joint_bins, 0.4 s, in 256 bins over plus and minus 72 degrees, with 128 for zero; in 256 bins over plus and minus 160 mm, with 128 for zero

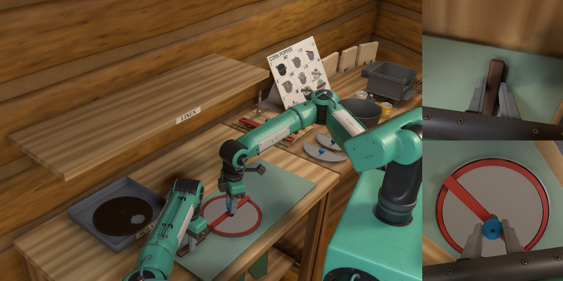R joints 100 47 -105 113 -88 80 -161, 532 -209 55, 1 0 -100, -72 69 0, 30. L joints 83 16 -88 92 83 -90 -27, 575 -9 29, 0 0 -100, 98 -21 0, 21. Torso joints 525. Base. Camera 47 826 1010, 41 -75 -52, -87 -49 1

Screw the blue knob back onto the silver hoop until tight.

130 127 125 127 129 126 213 39 128 128 128 128 128 128 128 29 128 128 128 128
